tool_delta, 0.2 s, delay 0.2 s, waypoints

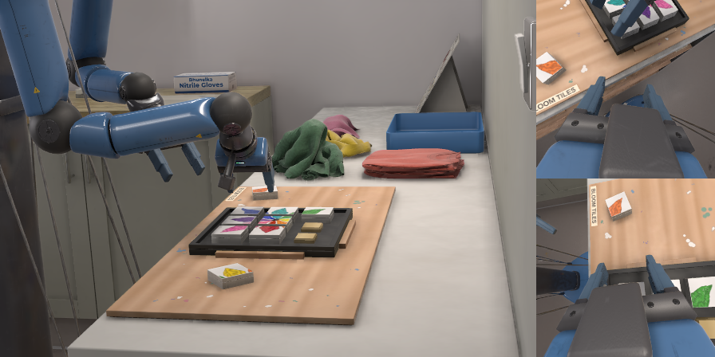R -54 377 1667, 10 73 67, 99 0 -15, 70. L -196 361 1753, 44 72 -54, -77 0 -63, 70. Base. Camera 459, -1 22 98, 100 5 0

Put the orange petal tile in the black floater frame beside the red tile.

R533498535504501496500 L499500499500500500500 B499500500
